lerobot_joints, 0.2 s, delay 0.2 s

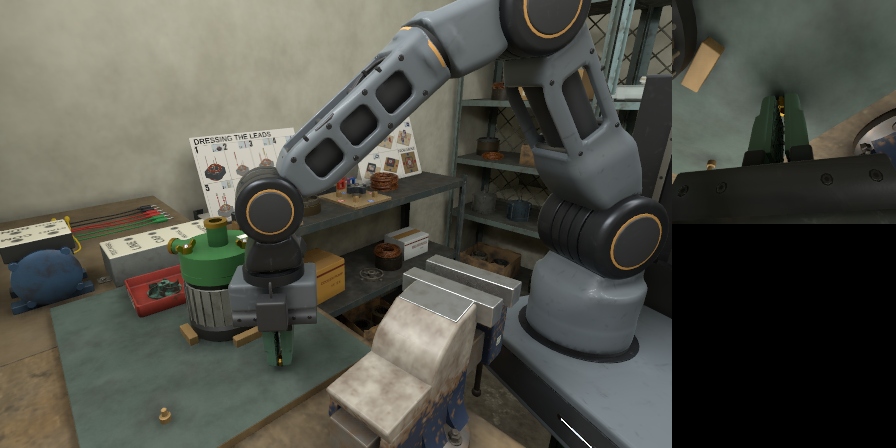R joints 3 26 104 0 50 -79, 506 -26 955, 0 0 -100, -97 25 0, 6. Torso joints 499. Base. Camera 546 368 1259, -26 -90 -34, -96 29 -2
{"j1.pos": 3.4, "j2.pos": 25.8, "j3.pos": 104.2, "j4.pos": 0.2, "j5.pos": 50.0, "j6.pos": -79.2, "grip.pos": 7, "t1.pos": 498.9, "forward.pos": 0.0, "left.pos": 0.0, "turn_left.pos": 0.0}

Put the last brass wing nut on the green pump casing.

{"j1.pos": 3.4, "j2.pos": 25.2, "j3.pos": 104.1, "j4.pos": 0.2, "j5.pos": 50.6, "j6.pos": -79.1, "grip.pos": 3, "t1.pos": 499.0, "forward.pos": 0.0, "left.pos": 0.0, "turn_left.pos": 0.0}
